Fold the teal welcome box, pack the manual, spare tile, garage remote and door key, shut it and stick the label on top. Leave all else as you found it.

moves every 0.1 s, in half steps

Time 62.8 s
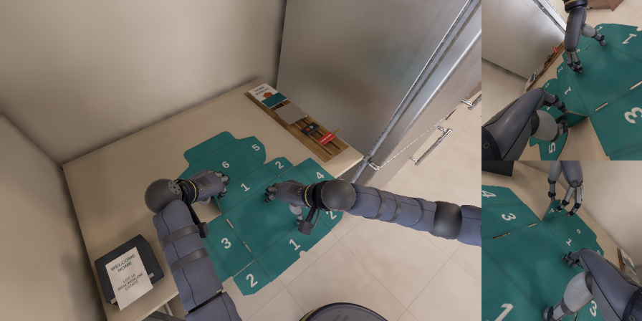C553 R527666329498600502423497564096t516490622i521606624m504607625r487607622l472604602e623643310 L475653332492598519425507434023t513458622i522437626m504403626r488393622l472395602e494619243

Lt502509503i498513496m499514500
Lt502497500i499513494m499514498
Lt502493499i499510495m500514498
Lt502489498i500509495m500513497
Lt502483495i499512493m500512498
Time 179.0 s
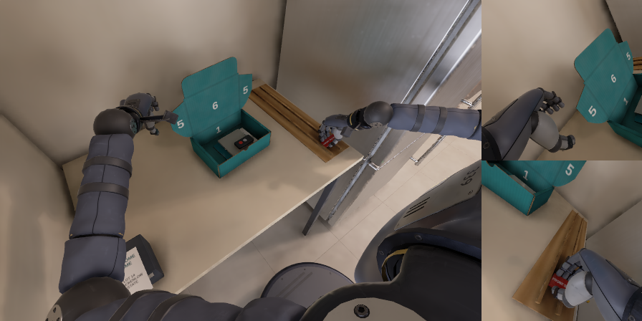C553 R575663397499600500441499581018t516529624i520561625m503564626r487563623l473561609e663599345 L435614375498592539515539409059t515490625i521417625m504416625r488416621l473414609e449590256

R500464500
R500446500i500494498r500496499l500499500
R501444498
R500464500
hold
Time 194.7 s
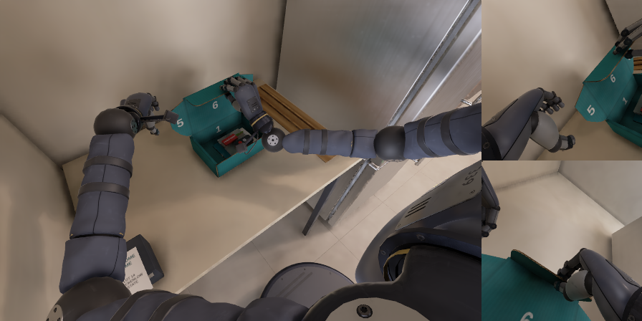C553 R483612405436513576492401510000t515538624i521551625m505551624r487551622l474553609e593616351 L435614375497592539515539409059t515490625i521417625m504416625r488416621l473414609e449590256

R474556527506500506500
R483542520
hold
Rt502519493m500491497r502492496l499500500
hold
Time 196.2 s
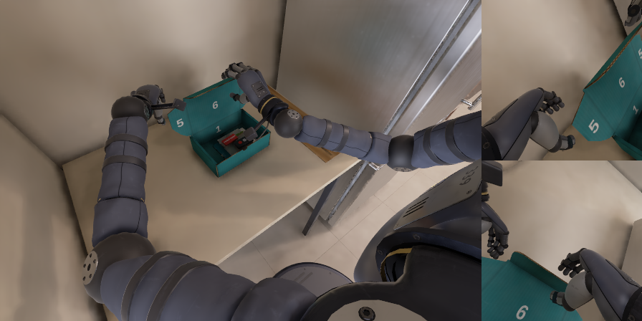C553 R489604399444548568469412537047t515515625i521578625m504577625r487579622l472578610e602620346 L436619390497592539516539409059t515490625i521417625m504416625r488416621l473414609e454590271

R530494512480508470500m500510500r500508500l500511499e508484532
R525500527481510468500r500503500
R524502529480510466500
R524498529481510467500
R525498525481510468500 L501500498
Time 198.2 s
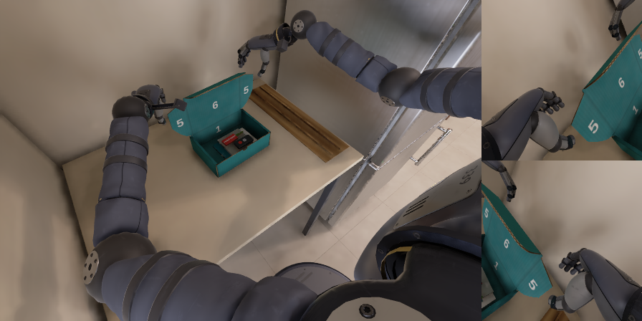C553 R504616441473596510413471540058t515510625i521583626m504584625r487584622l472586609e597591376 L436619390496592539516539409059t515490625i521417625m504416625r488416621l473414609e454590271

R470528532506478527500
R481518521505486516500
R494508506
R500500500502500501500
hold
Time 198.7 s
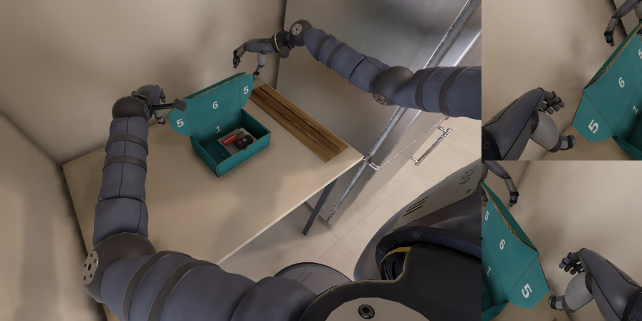C553 R501618445462592510413461532058t515510625i521583626m504584625r487584622l472586609e591590375 L436619390496592539516539409059t515490625i521417625m504416625r488416621l473414609e454590271

hold
hold
R498502499500504500500 L497500516500504500500
R496500501500506500500 L496500530500508500500
R490500497500506500500 L504498533
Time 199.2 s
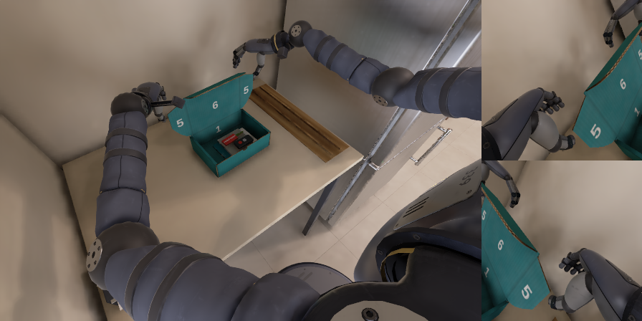C553 R500619445463592511414461534058t515510625i521583626m504584625r487584622l472586609e592591375 L435619394498592539513539409059t515490625i521417625m504416625r488416621l473414609e455589275

R487500489 L513498523500502500500
R497500472 L525498500
R509498459 L536500480
R514498450 L544500474t501499500
R507498447 L550500481
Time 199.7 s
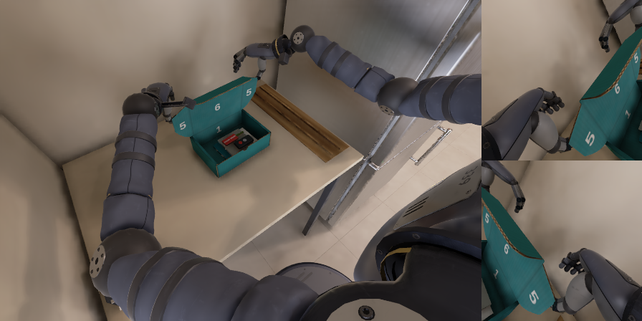C553 R501619436463592512415461534061t509507624i521583626m504584625r487584622l472586609e597596373 L443619392498592539512539409061t510492624i521417625m504416625r488416621l473414609e455591273

R496500448 L553498492t506497500
R489500450t506503500e516518489 L551500500t505497500
R481500456e506512489 L546500507t503499500
R474500458e496512488 L544500512
R485504455t504501501 L544506502
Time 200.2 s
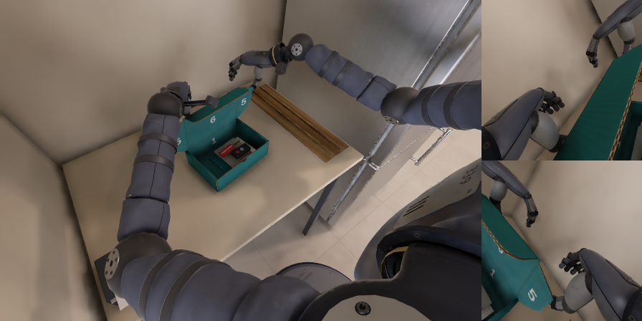C553 R497619424463592512415461535057t515511624i521583626m504584625r487584622l472586609e600601369 L456619393498592539512539409057t517489624i521417625m504416625r488416621l473414609e458595273

R503514453 L542516486t500501500
R519524454t504500500 L540524469t499501500
R530532453 L537530457
R535538457t501498500 L533538456t499501500
R531544462499500502500t500498500 L532544460502502501500t499501500
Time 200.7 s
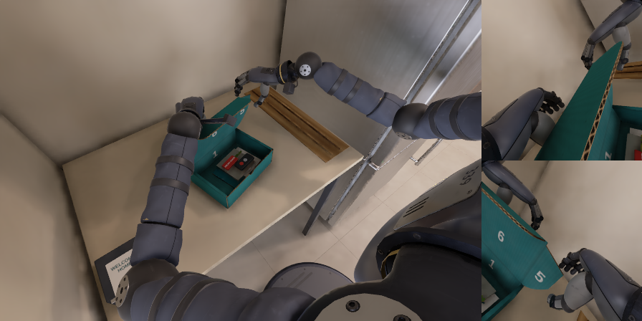C553 R503627412462592511415461535058t518511625i521583626m504584625r487584622l472586609e609609363 L466627384498592539512539409058t516489624i521417625m504416625r488416621l473414609e461603265

R528550467503500505500t497499500 L528552465506502500500
R526556473504500508500 L523556470508500501500
R522560478503500509500 L514574471510500501500
R513562485503500509500 L505590478515502501500
R501544496 L496574492
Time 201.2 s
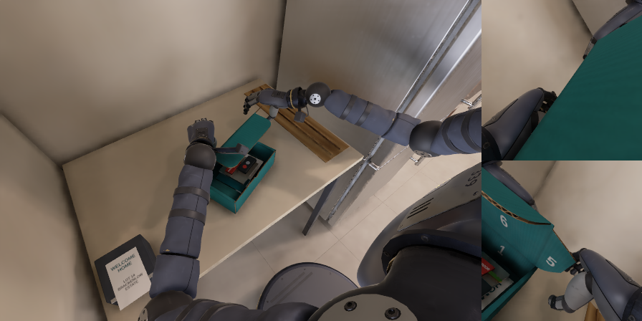C553 R509642405456589514418454533058t515510624i521583626m504584625r487584622l472586609e619615354 L471641377496590544512544411057t514488624i521417625m504416625r488416621l473414609e468611255

R497514501499500502500
R502498501
Lt502503500
hold
hold
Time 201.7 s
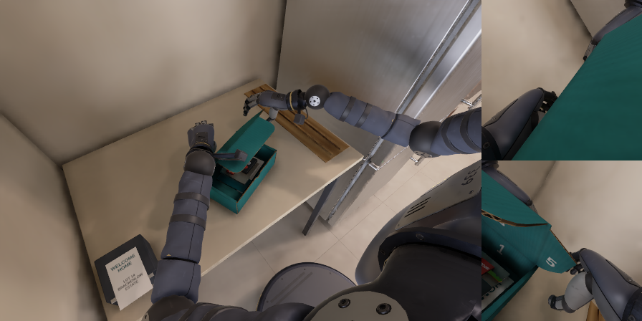C553 R508642406455588514418453534058t515510624i521583626m504584625r487584622l472586609e619616353 L471642377497588547511547412058t515489624i521417625m504416625r488416621l473414609e469613253

Lt502502500
R497500501
hold
hold
hold
R510482522489500503500t500505500i500492500m500492500r500492500l500494500 L491458501501496496500t500495500i500505500m500508500r500505500l500506500
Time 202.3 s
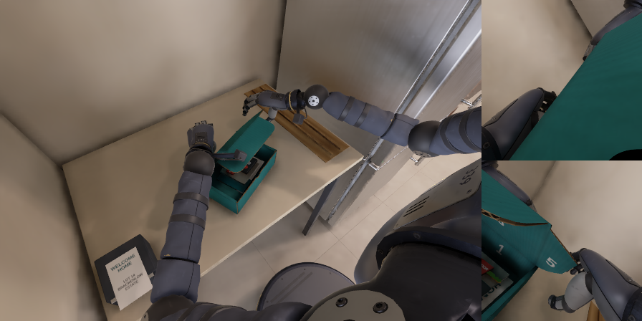C553 R508642406455588514418453534058t515510624i521583626m504584625r487584622l472586609e619615353 L471642377497588547511547412058t515490624i521417625m504416625r488416621l473414609e469613253

R520462542477500507500i500490500m500490500r500490500 L482416503503494490500m500510500e473476504
R518454535470500509500i500495500m500495500r500495500l500495500 L477394505505492491500t500495500i500505500m500505500r500505500l500506500e466470508
R509458511468498508500t500504500i500497500m500496500r500496500l500495500 L479402501505492491500t500496500i500505500m500504500r500505500l500505500
R504458501468498508500t500504500 L478424489506486483500t500496500i500505500r500505500
R504458501468498508500t500504500 L475448473508480475500t500496500
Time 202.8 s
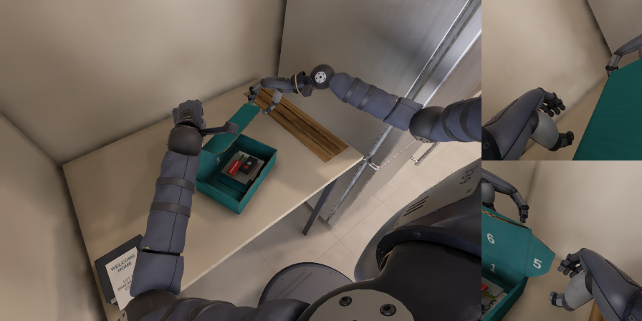C553 R511631411449585491421457545042t515517624i521574626m504574625r487574622l473577609e620609361 L466619377502587550524548416043t515483624i521425625m504426625r488424622l473423609e463607254

R504460499468498508500i500497500 L475462467511478474500t500498500i500501500
R504460499468500508500i500499500 L475464467511478474500t500489498i500505499m500503499
R501458498470500509500t499501500 L478466465509478473500t500498500i500501500m500501500
R498458493468498508500 L478468463509478473500t500492499i500505500m500502500
R495458490468498508500t500501500 L483474456511478474500t500504501i500498501m500498501
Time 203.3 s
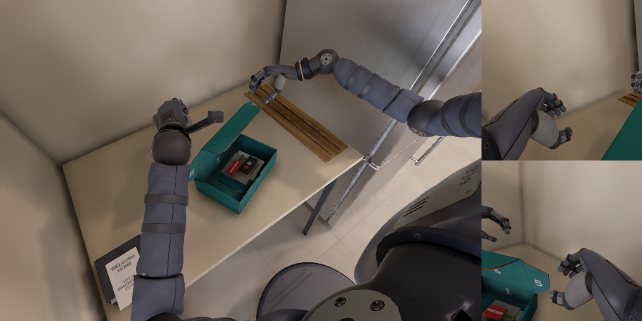C553 R511620409442574466424466555038t515520624i521573626m504573625r487574622l473576609e618607364 L460609368512580559552546428032t515476624i521429625m504428625r488426622l473424609e466611246

R495460490470500509500 L485482451511478474500
R496476492481500506500 L485484449509480473500i500497500
R499492497 L488484448509480473500
L490490440508480475500
L495498431507482479500
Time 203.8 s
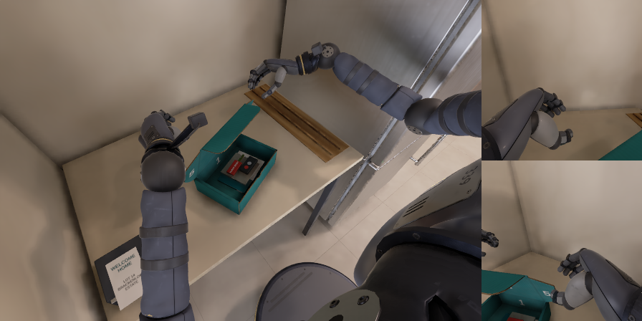C553 R510614408439566456425471560038t515520624i521573626m504573625r487574622l473576609e617606365 L456604356518571568573537442038t515479624i521427625m504427626r488426622l473424609e473616235

L502508417506486483500
L508522406504490487500
L510542411502494492500
L511556428
L507540460
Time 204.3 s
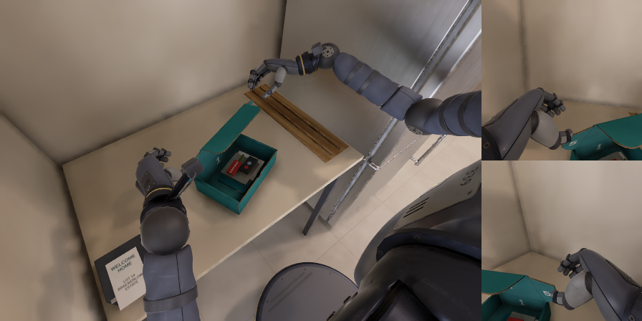C553 R510614407439566456425471560038t515520624i521573626m504573625r487574622l473576609e617606365 L457612331519566572583529452038t515479624i521427625m504427626r488426622l473424609e484616211

L502516488500500500500
hold
hold
hold
hold
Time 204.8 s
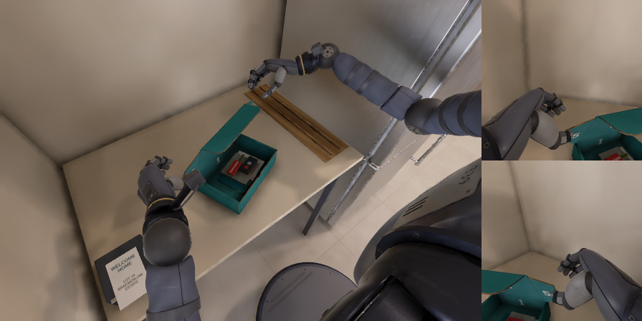C553 R510614408439566456425471560038t515520624i521573626m504573625r487574622l473576609e617606365 L458614330519566572583529452038t515479624i521427625m504427626r488426622l473424609e485616208

R503498499 L501498498
hold
R503500499
hold
hold
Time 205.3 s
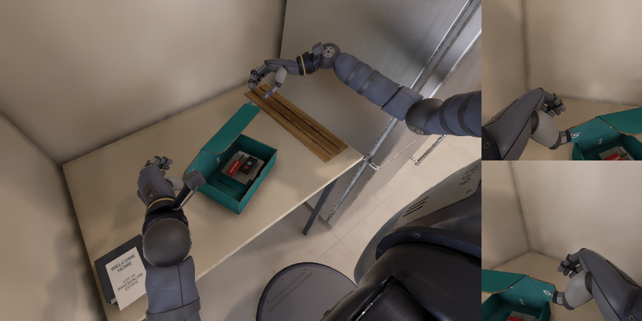C553 R511614407439566456425471560038t515520624i521573626m504573625r487574622l473576609e618606365 L458614330519566572583529452038t515479624i521427625m504427626r488426622l473424609e485616208

hold
R488512492501494498500t500505500i500494500m500495500r500494500l500495500 L511512510500498500500t500495500i500505500m500506500r500505500l500506500
R476526484501490498500 L521526519
R471530480501490498500t500505500m500495500l500495500 L519532525498498499500t500495500i500505500r500505500e524520523
R473528481t500507498i500495498m500498499 L513530525t500493499i500503499m500502499e517516525
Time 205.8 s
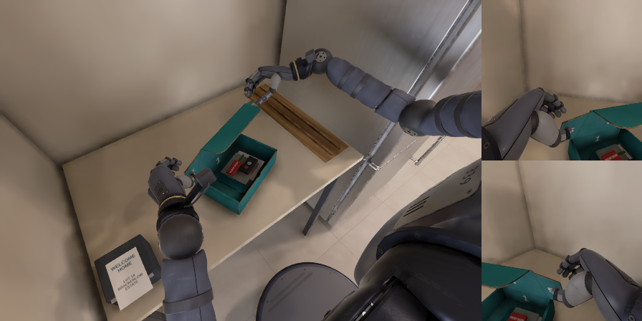C553 R506619404443567453421472555026t515526624i521567626m505568625r487568622l473570609e613607364 L461619334518567572583528453027t515474624i521432625m504432626r488431622l473430609e490619212

R477526480t500501500i500500499m499499500 L508526526t500499500i500501500e515514524
R481524481i500501500 L506522525e513514523
R489514490 L505514516e508508515
Le503504505
R500500500
hold
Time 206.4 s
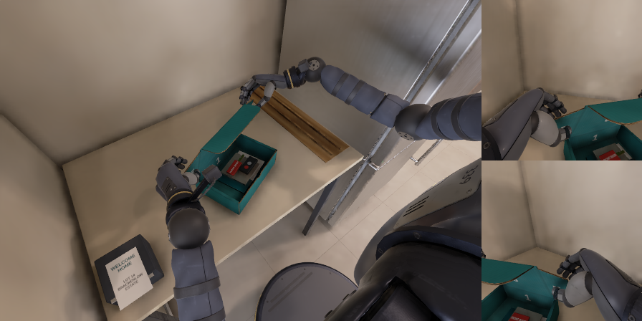C553 R502623401443567453421472555026t515526624i521567625m504567625r487568622l473570609e611609362 L462623338518567572583528453026t515473624i521433625m504433625r488432622l473430609e492622216

hold
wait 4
Rt500505500i500495500m500495500r500494500l500495500 Lt500496500i500505500m500504500r500505500l499504500
hold
Rt500505500i500495500m500495500r500494500l500495500 Lt500496500i500505500m500504500r500505500l500505500
Rt500505500i500495500m500495500r500494500l500495500 Lt500496500i500505500m500504500r500505500l500505500
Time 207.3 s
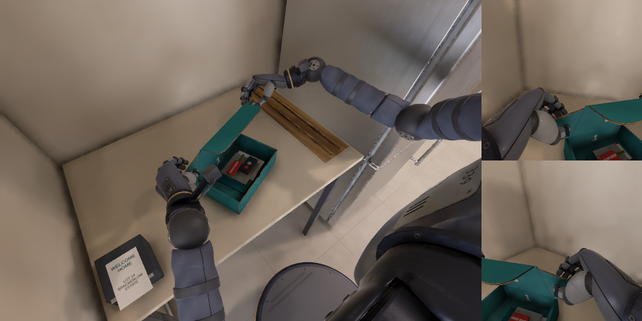C553 R503623401443567453421472555016t515531624i521562625m504562625r487562622l473565609e611609362 L462623338518567572583528453017t516470624i521437625m504437625r488437622l472434609e492622216

Rt500504500i500495500m500495500r500494500l500495500 Lt499496500i500505500m500504500r500505500l500505500
Rt500505500i500495500m500494500r500494500l500495500 Lt499496500i500505500m500504500r500505500l500504500
Rt500505500i500494500m500494500r500494500l500495500 Lt500496500i500505500m500504500r500505500l500505500
Rt500505500i500494500m500494500r500495500l500495500 Lt500496500i500506500m500504500r500505500l500504500
Rt500505500i500494500m500495500l500495500 Lt500496500i500506500m500504500r500505500l500504500
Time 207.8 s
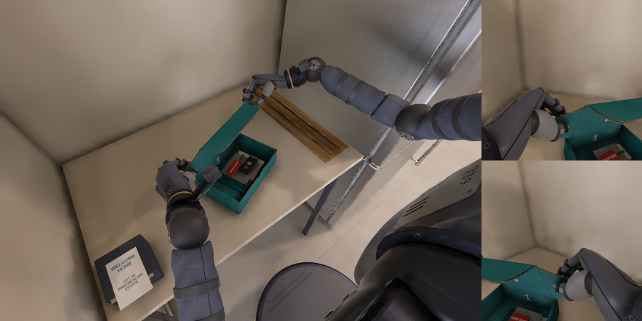C553 R503623401443567453421472555001t515537625i521554626m503554626r487553622l473557609e611609362 L462623338518567572583528453004t515464624i521445626m504443625r488445622l472442609e492622216

Rt500507498i499497499m501498499r500497499l500493500 Lt500496500m500504500r500504500l500505500
Rt502519492i499491496m501496497r501496498l500495500 Lt500500499i500502499m500504500r500501500
Rt504530484i499486492m501493495r501494497 Lt501493498i499506498m500500499r500502499l500506500
R499500502t504532483i499484492m501492495 Lt502480492i499512495m500502498r500503499
Rt504532484i497483492m501491496l500498500 Lt504469486i498518492m500505496r500504498
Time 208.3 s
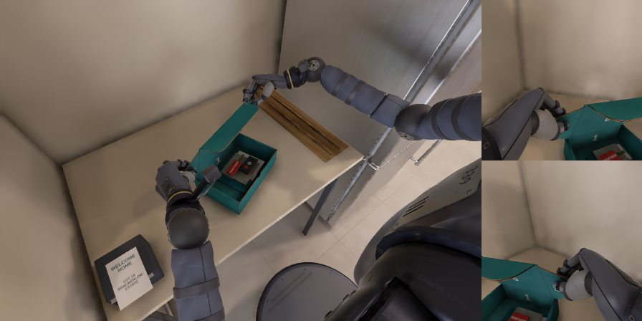C553 R502623401443567453421472555000t516540624i522552625m504552625r487551622l473550609e611609362 L462623338518567572583528453000t515461624i521448626m504447624r487448622l472449609e492622216

Rm500491496 Lt504468484i498520491m500507497r501505498
Rl500499500 Li497520490m500507497l500501500
R505500504498508499500 L497500510501498498500i497521490r501505498
R515500513496522501500 L490500530503498497500
R521502519496532501500 L487502546504498495500
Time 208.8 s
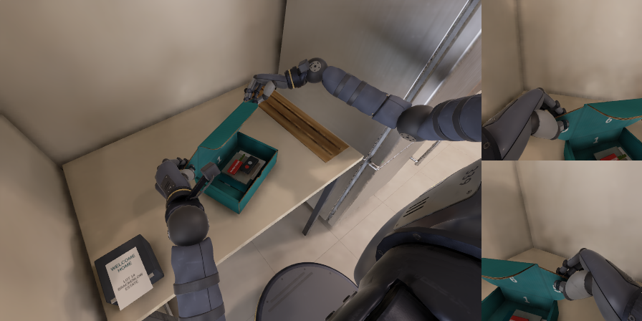C553 R504623402439566456426472561000t516540624i524551625m504551625r487551622l473549609e613610361 L461623341518566573584528454000t515460624i522448626m504448624r487448622l472451609e492623220

R522504522493536502500 L487504553502500494500
R521504519493536502500 L487504553502498494500
R518506516493536502500 L488504549502496494500
R513506511491536503500 L492506544502494492500
R511506506489536503500 L496506539504490489500
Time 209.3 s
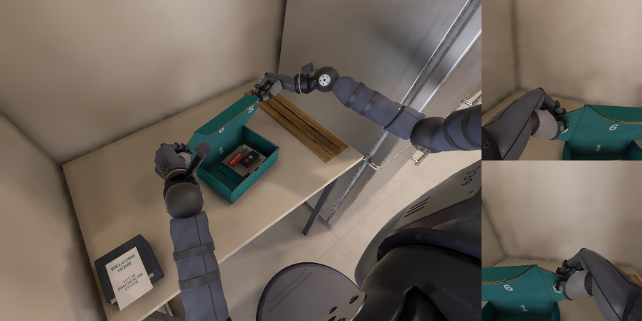C553 R508623408427563473448475581000t516540624i524551625m504551625r487551622l473549609e620615354 L458623353520563575586525455000t515460624i522448626m504448624r487448622l472451609e491625233

R508508502489536503500 L499508535502486488500
R506508500486536504500t503532484i495483491 L503508537502486488500
R506508500486536504500 L503510537502486486500e529508545
R504510499486536504500 L503510537502486486500e515504538
R503510499484536503500e459526440 L503512535502484486500e512502533
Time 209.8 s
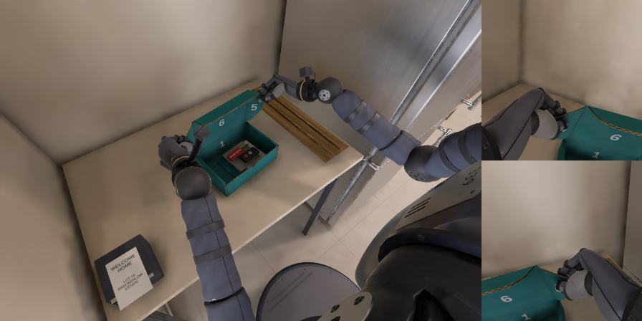C553 R512624410419558495482483597000t516540624i521552625m504551625r487551621l473549609e613624338 L458623362517559579593516468000t515460624i522448626m504448624r487448622l472451609e497627245

R499512496484534505500e466518451 L505512531505482485500e517502533
R497512495483534507500e467514453 L510512528506480483500e524502531
R496510492482534509500e466512455 L513510523506478481500e529504528
R493510489482532509500e468508462 L514510521506476481500e532504530
R489508488484532511500e469506467 L515510520506476481500e532502530
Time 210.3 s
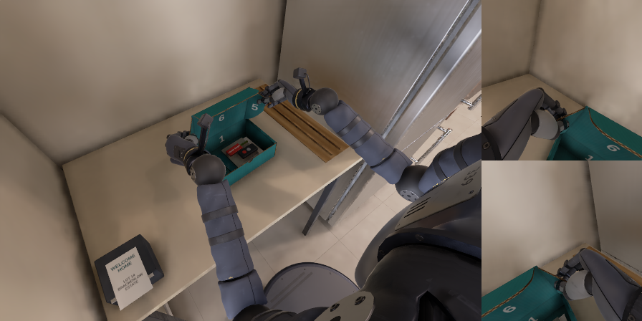C553 R512625409417554513513496599000t515539624i521551625m504551625r487550621l473549609e605628326 L459624368510553584599504486000t515460624i522448626m504448624r487448621l472451609e503628252

R489508488484532511500e466504468 L515508520506476481500e529500528
R489508488482532511500e462502467 L515508518506476481500t503469484m501505498e524498529
R488508486481532513500e460500468 L515508518509476480500e525498527
R484508484482530517500e463500471 L518508516511474478500e527498526
R480506485483528520500e467498479 L520506515513472479500e524498523
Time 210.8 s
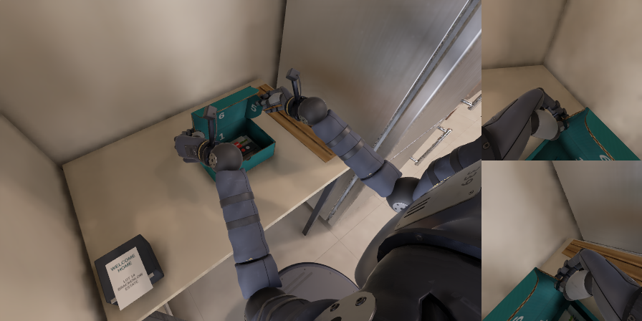C553 R511625407418547532542512590000t515538624i521551625m503553625r487552621l473549609e597628318 L462625372497547588599488510000t515461624i522449626m505447624r487448622l472451609e510628259

R476506484482528522500e472496489 L522506516515472480500e514496521
R474504483482526524500e475494494 L522504516518472478500e506496521
R473504481484526524500t505534483i498484492r502494498e473494493 L524504516518474476500e499494521
R475502481485518520500e477494494 L523502514515480480500e496494518
R480498485489506515500t506533484m501487494r502492496e488496498 Lr501509496
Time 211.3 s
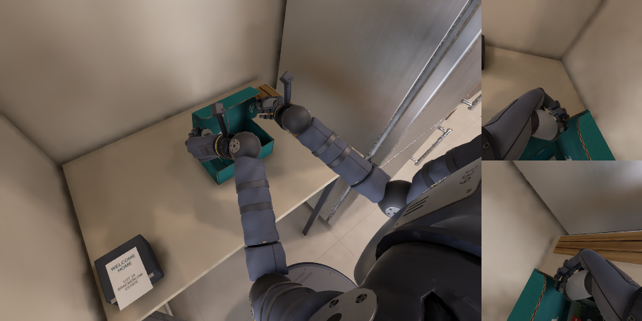C553 R509626405423540550562528573000t514539624i523552625m503556626r488555623l473549609e590627316 L464626374479540589590471534000t513461624i522449626m505445625r487444623l472451609e511627265

R484498491494496511500e496500501 L512498508507502492500
Rm502485493
Rr501492497
hold
hold
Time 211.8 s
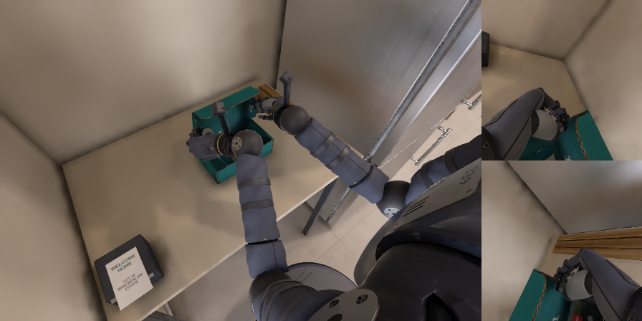C553 R509626405423539551563530572000t515539624i523552625m507556626r488556622l473549609e589627316 L465626374478539589589470535000t513461624i522449626m505445625r487444623l472451609e511627266

R487496494497488503500t502517494i498491497m498492497r500496498e512500514 L509498505505510497500t503483494i498510496m500505498r501505498e485500489
R491496495499484502500t499500500i500499500m499500500r500499500e526502530 L507498504503514499500t500499500i500501500m500501500r500501500e468500481
R494496498503478499500t500498500i500501500m500501500r500501500l500502500e544502546 L502498501499520502500t500501500i500499500m500499500r500498500l500498500e447498474
R499496504504474493500t500498499i500502499m501502499r500503500l500503500e559500564 L499498497496526507500t500502499i501496500m500497500r500497500l500497500e433496468
R506494508508470488500t500498499i500503499m501503499r500504500l500504500e574492583 L492496493490530511500t500503499i500498499m500497499r500496500l500496500
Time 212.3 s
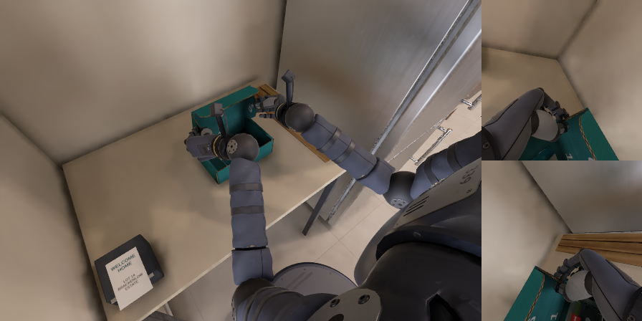C553 R509626405419540542555526580006t515536624i524556626m507558627r488558622l473551609e598627324 L465625374487540591593475525005t514464624i522445627m505442625r487442623l472449609e501626261

R511494512511466487500t500493500i500508499m500507499r500508500l500512500e576484582 L489496490489532513500t500507500i500489499m500492500r500492500l499487501
R516496516511466485500t500485501i499518500m500514500r500514500l500523500e569480567 L486496491488532517500t501516500i500480497m500487500r501490499l500478500
R516496516512468483500t500478501i499522499m498523499r500518499l499523501 L486496491487530519500t501522500i500472494m500483500r500480499l501478501
R513498517516470482500t500482500i498520499m498516499r500515499l500518500 L482496492489528522500t501518500i499477497m499481500r500482499l500484500
R511496518520472483500i498510500m498510500r499512499l501511499 L479494493491528522500i499490500m499488500r500487499l500487499
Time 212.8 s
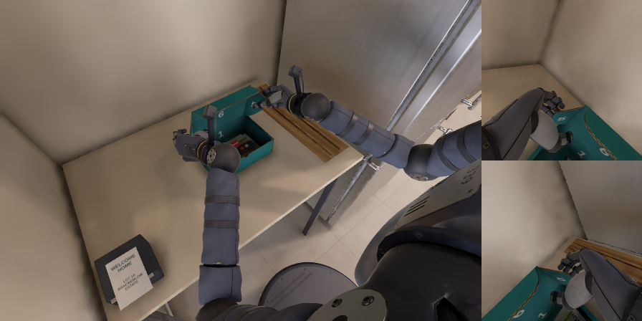C553 R512625408416549523531509594051t515515625i523581625m505581625r488578622l472578610e615622341 L462625372504550587600492500051t514486624i522417623m505422625r487421622l472423610e486623253

R516492516522474484500i499503501m499503500l500508499 L480488485492526525500i499499502e438474463
R525486512521476486500t500498500m499501500r500503500 L481480475494522525500i500502502r500499500l501495499
R537470504518484483500 L486468466488514523500i500502501
R540456498513492479500l500501500 L492456466481506519500l500499500
R524454497505502472500e503472541 L495454482475496513500
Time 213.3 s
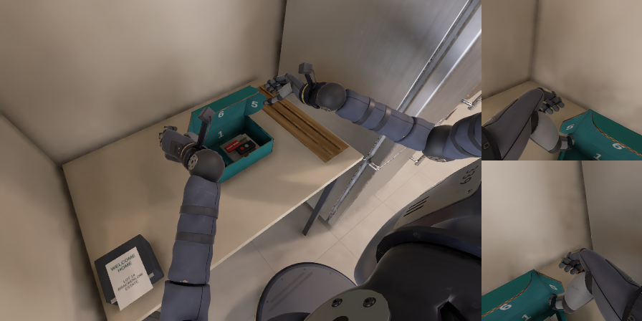C553 R519619410422559518514489598058t515510624i522584626m504583625r488584621l472586609e627615351 L457618365506560580598512483058t515490624i521417625m504417625r487416621l473414609e472616245

R502458501498510468500i499500500e464476547 L497460501468490507500
R490460505497512465500 L500462513465488505500
R486460504495512465500 L500460513465488505500
R489460503495512463500 L501460509465488505500e487464584
R491460501495510465500 L499460508465490503500
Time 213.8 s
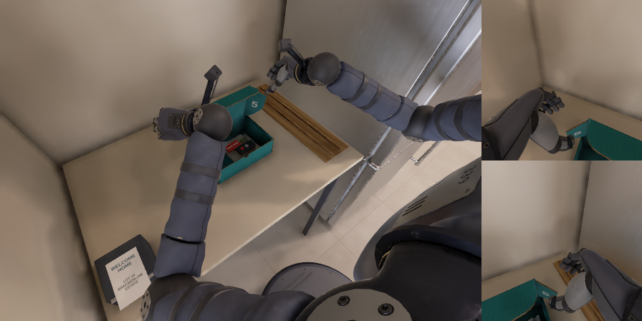C553 R519610411443579522519486597058t515510624i521584626m504583625r488584621l472586609e612609363 L457610366496580560598514488058t515490624i521417625m504417625r487416621l472414609e468609264

R494468511492500474500 L489470509473502500500
R497480522488486486500 L478482510484516493500
R500490532485476493500 L470490509491526489500
R501492534484468499500 L465492510494532485500
R501494536483466501500 L463494509497534484500
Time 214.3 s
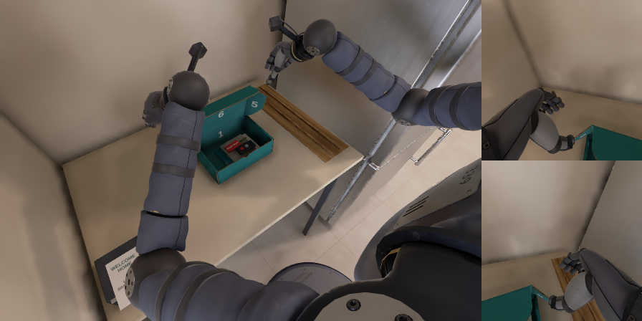C553 R519604416456590506504495600058t515510624i521584626m504583625r488584621l472586609e608601370 L452604368508590544596505472058t515490624i521417625m504417625r487416621l472414609e463602269

R502494539485466501500 L463494509497534482500
R500494538484466503500 L465494510497532482500
R500494538482468503500 L465494510497532484500
R500496538483468501500 L465494512497534484500
R500494538485466501500 L463494511497534484500
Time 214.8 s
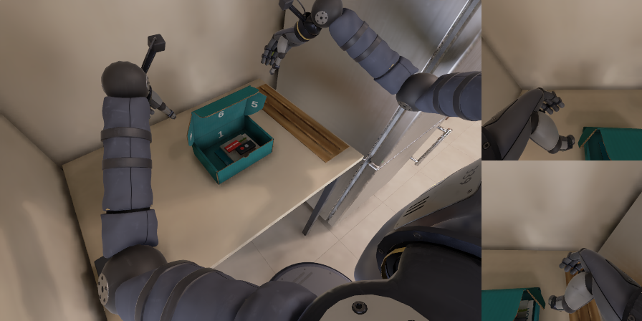C553 R519603426457588478473511596058t515510624i521584626m504583625r488584621l472586609e609594375 L443602370534588533582489444058t515490624i521417625m504417625r487416621l472414609e457595269

R500494538485466501500 L465496512497532484500
R500496534487468502500 L469498511498532487500
R494506517499472502500 L486506510502528501500
R488516498516474503500 L505514510508524515500
R486522485527478502500 L518522508511522525500
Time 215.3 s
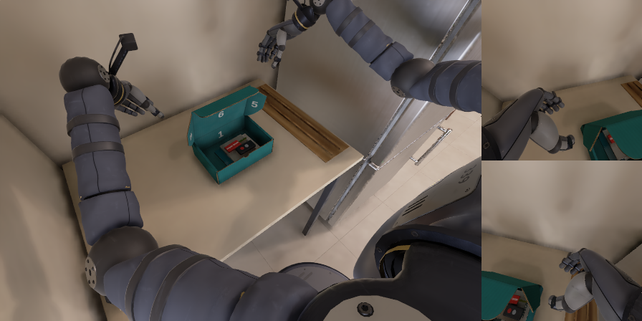C553 R518604431465586464447514584058t515510624i521584626m504583625r488584621l472586609e605588379 L438604373545586522563487423058t515490624i521417625m504417625r487416621l472414609e455590273

R487522481530480504500 L521522507514522528500
R487524481532480504500 L521524507513520530500
R487524483532478504500 L520526509512520529500
R484526484530478504500 L520526509512522527500
R486526485530478506500 L520524509514522528500
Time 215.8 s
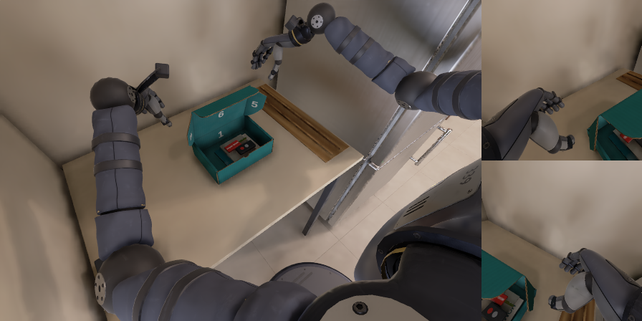C553 R514610428467593483431489572058t515510624i521584626m504583625r488584621l472586609e609594375 L443610376526593526546511412058t515490624i521417625m504417625r487416621l472414609e457596268

R487526483530480506500 L520526509514520528500
R487524483530480504500 L520526509512520527500
R487524483530478504500 L520526509512522527500
R487526483530478504500 L518526508514522528500
R487526483530480506500 L520526509514520528500
